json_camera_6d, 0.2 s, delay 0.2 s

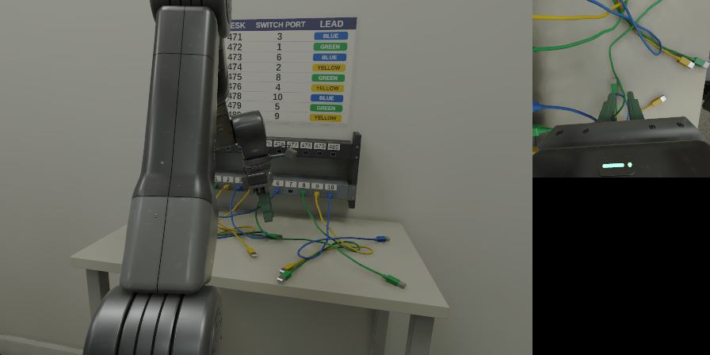R 6 95 826, 21 96 18, -11 21 -97, 21. Base. Camera 1144, 3 -98 -22
{"arm": {"position": [0.006, 0.095, 0.826], "rotation": [0.972, -0.180, -0.150, -0.111, 0.210, -0.971], "gripper": 0.021}, "base": [0.000, 0.000, 0.000]}

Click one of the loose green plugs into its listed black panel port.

{"arm": {"position": [0.014, 0.125, 0.850], "rotation": [0.972, -0.181, -0.150, -0.110, 0.213, -0.971], "gripper": 0.021}, "base": [0.000, 0.000, 0.000]}
